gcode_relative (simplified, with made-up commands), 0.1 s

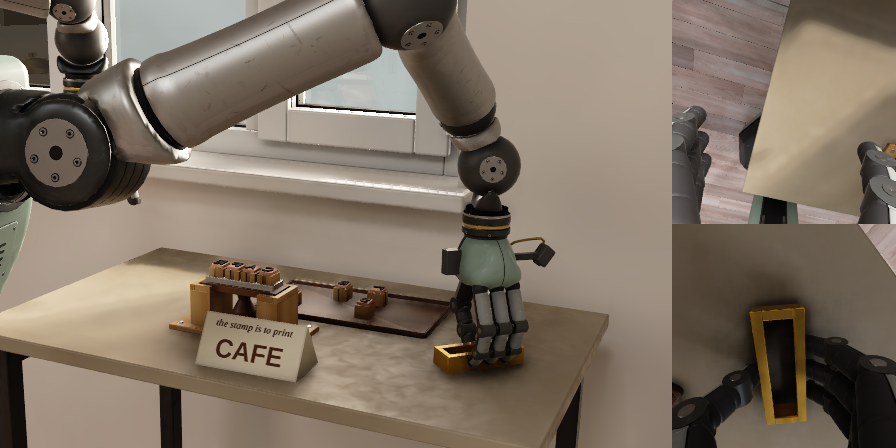R 365 -624 24, -4 -1 -100, -82 -57 4, 32, tips 0 -27 144, 23 23 146, 0 23 146, -23 23 146. L 538 -1 151, 0 0 -100, 0 -100 0, 126, tips 0 76 145, 23 -74 147, 0 -74 147, -23 -74 147. Camera -778 -679 461, 95 20 -24, 22 -98 2

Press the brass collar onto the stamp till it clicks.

T1 G91 G1 X2.2 Y15.7 Z12.7 A0.0 B-0.3 C-2.3 S17.1
